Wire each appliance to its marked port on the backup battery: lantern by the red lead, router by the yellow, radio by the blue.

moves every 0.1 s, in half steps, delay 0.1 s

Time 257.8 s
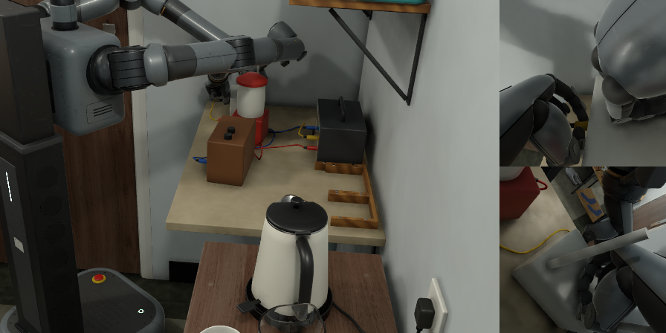C529 R508685713508595529402512487000t515538606i524548605m506544569r487541562e497627628 L486694711528595516549500413000t513464607i525445610m506454563r486457556e413604697

L516504501
hold
hold
L512504501t506491496i499511492
L510504503t499500500i500501500
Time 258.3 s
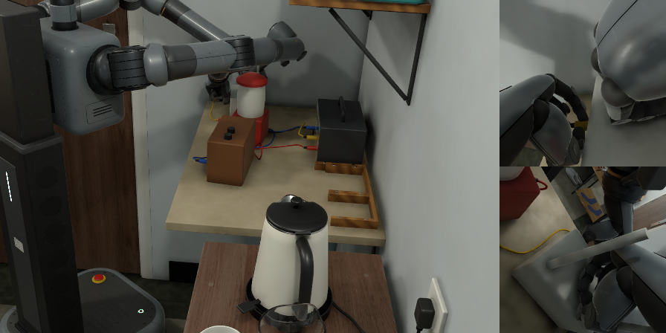C529 R508685713508595529402512487000t515538606i524548605m506544569r487541562e497627628 L486694711528595516549500413000t513464607i525445610m506454563r486457556e413604697

L508504503500500502500t500501500i500499500
R510544501 L506504502t500502500i500499500
R510542501 L504506504t501503500i500498500
R510538501 L502506504t500503500i500498499
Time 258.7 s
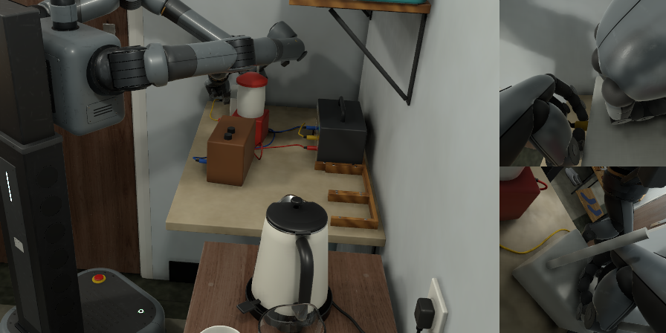C529 R508685713508595529402512487000t515538606i524548605m506544569r487541562e497627628 L486694711528595516549500413000t512465607i525443611m506454563r486457556e413604697

R510532499 L500504504t502508501i501490498m500501504r500502504
R508524499 L496498504t503507500i501488498m500500506r500503506
R508506499 L490488503t504505500i501492499m500502508r500503507
R506484498 L486476501i500498500m500501508r500501506
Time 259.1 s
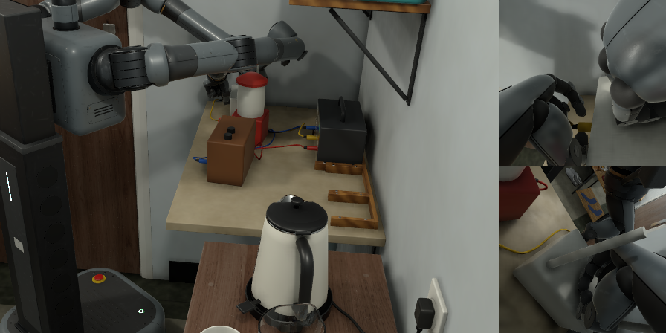C529 R508685713508595529402513487000t515539606i524550606m506544569r487541562e497626628 L484693711528595516549500413012t514473608i526433609m506455567r487459561e413603698

R502460500 L482464499t502500500i500502500r500500504
R498438500t502509496i500494496 L476456496
R501436490508500501500t503516490i499486489m500500499r500500499 L469458490i500501500m500500502
R507440482514502505500t504519487i499483486m500500497r500500497 L461464485500500498500r500500501
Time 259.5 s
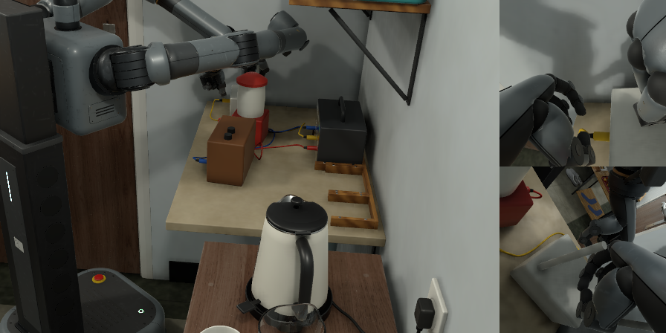C529 R509675713509595530402514487000t516541606i524552608m506544569r487541562e498622627 L480685711528595516549500413012t517473608i526434608m506456574r487460566e408595700

R514448473522502508500t503513491i499488491 L453472481
R512450469527502510500t503506497i499494496m500500497r500501497 L450480476502500500500e472458498
R504448478529500508500t503498502i500501501m500500497r500501497 L452486476502500500500
R495444492528498506500t502494504i501506504 L457490481
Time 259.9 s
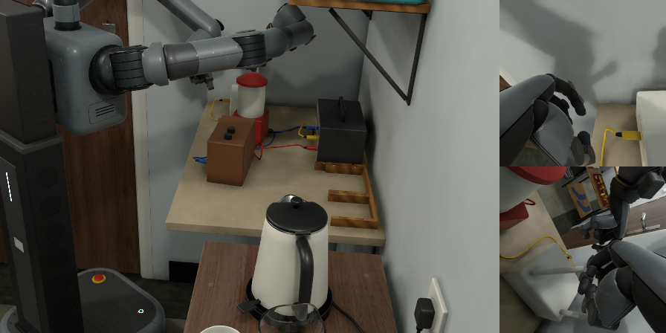C529 R511661708504587548401510491000t513547602i524547604m506544565r487542558e503618610 L468679705529594517549500413011t517473608i526434609m506456575r487460567e401584700

R485446507522496506500t502492504i501507504m500500497r500501498 L475496490500500500500
R481450519518494503500t501493503i500506503m500501500r500501500
R480454525514494503500m500500502r500499502
R482462521512496501500t501502499i500497498m500500504r500499504
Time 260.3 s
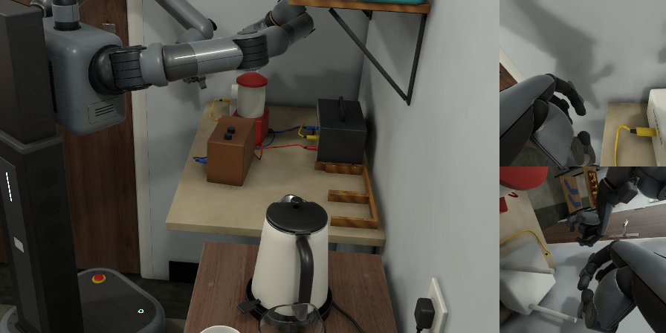C529 R508651711500580560401509489000t514540605i525553608m506545563r486543556e504617607 L465678704529594517549500413011t517473608i526434609m506456575r487460567e399582701

R489478511t503513494i499488492m500499504
R496492502502498500500t505520488i498482486m500500501r500500501
Rt505517490i499485489m500501498r500501498
Rt504510495i499491495m500500497
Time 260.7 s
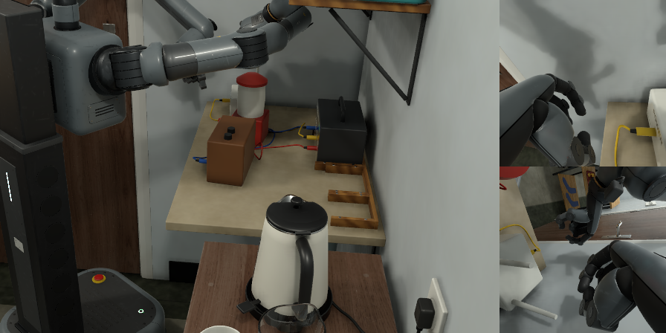C529 R506646713499578563401509487000t514546602i524548604m506544567r487542560e503616608 L465678704529594517549500413011t517473608i526434609m506456575r487460567e399583701

Rt503501500i500499500m500500497r500501498
Rt501491505i500508505m500500497r500501498
Rt501490505i501509505m500500501r500499500 L498498498
Rt501493503i500507503m500500504r500498503 L494496498
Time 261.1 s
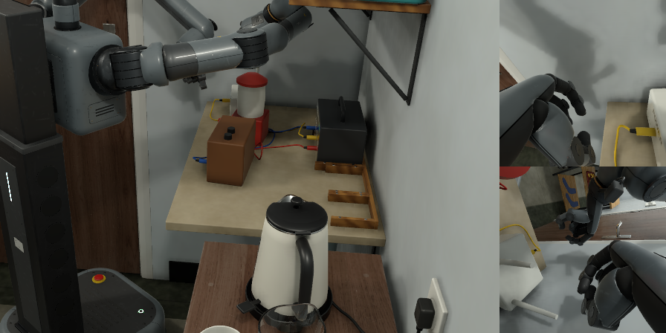C529 R506647713499578563401509487000t513546603i524548606m506545563r486543557e503616608 L465679704529594517549500413011t517473608i526434609m506456575r487460567e399583701

Ri500504502 L494496498
Rt502506497i500494496m500500504r500499503
Rt504515492i499486490m500500501
Rt506520488i499481486m500500499r500501499
